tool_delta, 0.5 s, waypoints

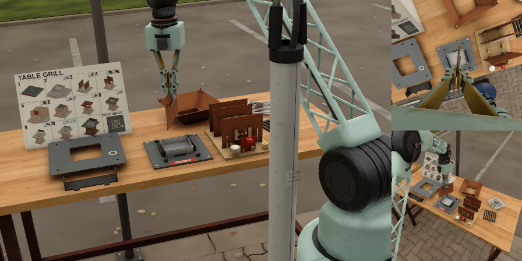R -122 618 1664, 1 100 0, 98 -1 -18, 2. Camera 852, -2 42 91, 100 5 0

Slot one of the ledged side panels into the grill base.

R478453564501500453498
